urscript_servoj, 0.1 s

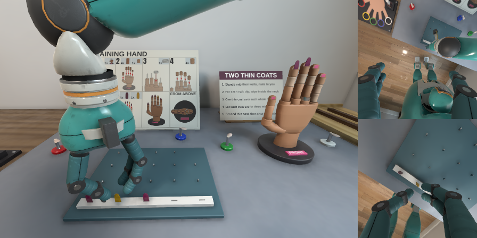R joints 102 33 -93 102 -92 70 -21, 402 5 57, 0 0 -100, 36 -93 0, 15, tips 0 -17 146, 12 16 146, -12 16 147. L joints 126 63 -67 110 -55 103 -9, 353 113 405, 0 0 -100, 0 -100 0, 126, tips 0 75 145, 12 -74 147, -12 -74 147. Torso joints 460. Base. Head -20 24. Camera 194 -31 260, 86 -31 -41, -34 -94 0
servoj([1.7789, 0.5804, -1.6275, 1.7730, -1.6088, 1.2200, -0.3698]) # right
rq_move(224) # right
set_thumb([0.000, -0.017, 0.146]) # right
set_index([0.012, 0.016, 0.146]) # right
set_middle([-0.012, 0.016, 0.147]) # right
servoj([2.1945, 1.1007, -1.1617, 1.9163, -0.9683, 1.7978, -0.1571]) # left
rq_move(0) # left
set_thumb([0.000, 0.075, 0.145]) # left
set_index([0.012, -0.074, 0.147]) # left
set_middle([-0.012, -0.074, 0.147]) # left
set_torso([0.460])
set_base([0.000, 0.000, 0.0000])
set_head([-0.3474, 0.4179])

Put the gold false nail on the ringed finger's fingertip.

servoj([1.7659, 0.5754, -1.6361, 1.7677, -1.6237, 1.2106, -0.3681]) # right
rq_move(225) # right
set_middle([-0.012, 0.015, 0.147]) # right
set_base([0.000, 0.000, -0.0002])
set_head([-0.3488, 0.4175])
